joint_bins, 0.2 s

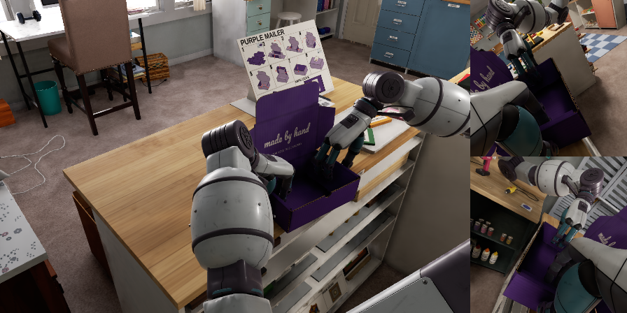R joints 35 42 -31 123 71 -73 -29, 507 -93 55, 2 10 -99, 24 97 10, 35, tips 22 33 153, 30 87 154, 6 90 154. L joints 40 37 -30 112 78 -85 -50, 543 114 40, 1 -5 -100, 6 100 -5, 5, tips 20 -38 153, 29 -62 152, 6 -65 153. Torso joints 531. Base. Camera 105 647 652, 61 -56 -57, -68 -74 0

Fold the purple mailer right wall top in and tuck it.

131 127 124 128 123 123 132 67 128 129 128 128 127 128 128 127 128 128 128 128 128 128 128 128 0 128 128 128 128 128 128 128 128 128 128 128 128 128
